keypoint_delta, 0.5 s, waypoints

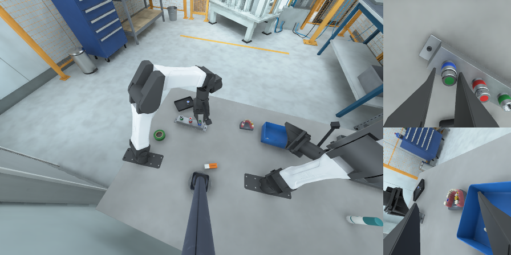R 454 499 319, -50 27 82, 70 69 20, 75. L 49 567 392, -2 100 -1, -100 -2 -4, 29. Camera 1481, 0 85 53, 100 0 0

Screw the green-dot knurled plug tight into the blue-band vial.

R500500500500500500500500500 L499497500519500467485500537
